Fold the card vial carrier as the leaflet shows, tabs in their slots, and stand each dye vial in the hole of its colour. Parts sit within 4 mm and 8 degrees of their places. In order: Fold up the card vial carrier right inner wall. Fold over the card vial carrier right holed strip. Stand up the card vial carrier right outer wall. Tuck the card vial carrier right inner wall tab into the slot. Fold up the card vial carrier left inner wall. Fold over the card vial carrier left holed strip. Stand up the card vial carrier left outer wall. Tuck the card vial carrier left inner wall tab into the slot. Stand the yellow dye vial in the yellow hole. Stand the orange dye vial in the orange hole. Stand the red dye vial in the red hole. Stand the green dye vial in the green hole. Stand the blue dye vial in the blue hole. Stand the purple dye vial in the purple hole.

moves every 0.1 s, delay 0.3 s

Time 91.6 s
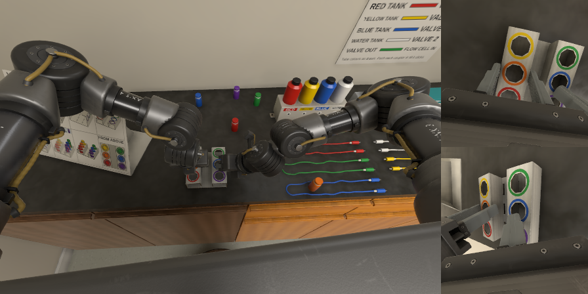C557 R497654328443576531582552523000e596581327 L476656331500594534600499503051e426560323 E493556

L500514502
L500509503
hold
L500504503
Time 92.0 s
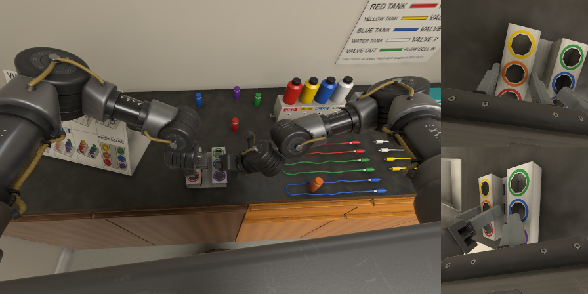C557 R497654328443576531582552523000e596581327 L476659331501594534600498503051e425563322 E493556

hold
hold
hold
L500501502
hold
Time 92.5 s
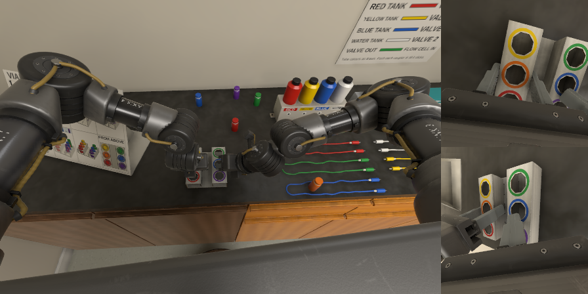C557 R497654328443576531582552523000e596581327 L476661331501594534600498503051e425565322 E493556

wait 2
R501506500 L499501503500500501514
R501499500 L499502503500500502519
R501497500
hold
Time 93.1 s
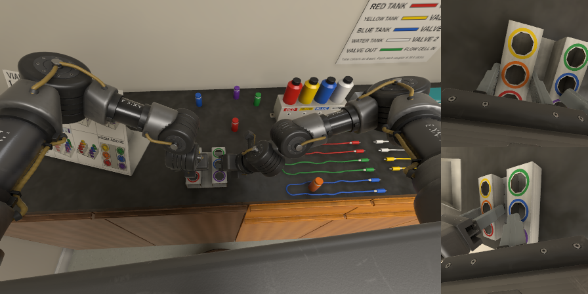C557 R497654328443576531582552523000e596581327 L476661331501594534600498503051e425564322 E493556

hold
R500499499 L500496499
R499492500 L500480499
R499483500 L500463500
